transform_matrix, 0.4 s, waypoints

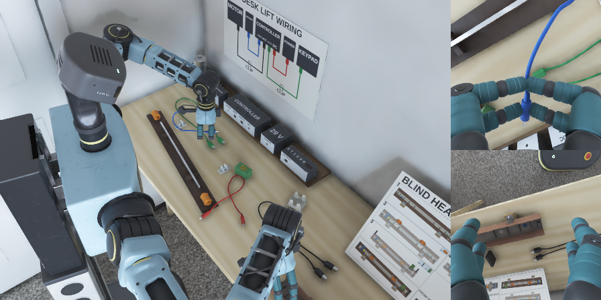R 353 -320 193, 0 0 -100, 0 100 0, 112, tips 19 -66 131, 19 66 131, -19 66 131, -19 -66 131. L 406 294 85, -3 1 -100, 38 93 0, 0, tips 19 5 107, 19 -5 106, -19 -11 107, -19 11 107. Base. Camera 64 -739 1142, 26 64 -72, 93 -37 0
right matrix: -1.000 0.000 0.000 0.353 0.000 1.000 -0.001 -0.320 0.000 -0.001 -1.000 0.193; gripper: 0.112; thumb: 0.019 -0.066 0.131; index: 0.019 0.066 0.131; middle: -0.019 0.066 0.131; ring: -0.019 -0.066 0.131
left matrix: -0.926 0.375 -0.029 0.406 0.375 0.927 0.013 0.294 0.032 0.001 -1.000 0.085; gripper: 0.000; thumb: 0.019 0.005 0.107; index: 0.019 -0.005 0.106; middle: -0.019 -0.011 0.107; ring: -0.019 0.011 0.107
base: 0.000 0.000 0.000

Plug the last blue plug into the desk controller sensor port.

right matrix: -1.000 0.000 0.000 0.353 0.000 1.000 0.001 -0.320 0.000 0.001 -1.000 0.193
left matrix: -0.995 -0.023 -0.101 0.426 -0.018 0.998 -0.057 0.356 0.103 -0.054 -0.993 0.093; thumb: 0.018 -0.003 0.100; index: 0.019 0.007 0.094; middle: -0.019 0.004 0.095; ring: -0.019 -0.005 0.094
